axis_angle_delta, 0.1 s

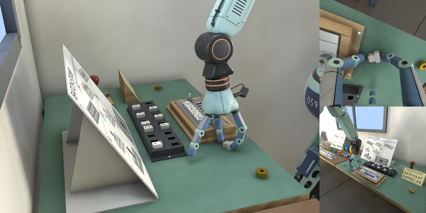R 470 121 837, -6 11 -99, 25 96 9, 94, tips 0 -31 145, 25 15 147, -91 52 134. Base. Camera 880 904 1307, -27 -88 -38, -95 32 -5

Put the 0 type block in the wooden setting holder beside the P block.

position: -0.3 0.2 1.0; rotation: -0.08 -0.05 1.00 2.8; gripper: 9.4; thumb: 0.0 0.0 0.2; index: 0.1 0.0 0.0; middle: 0.0 0.0 0.0
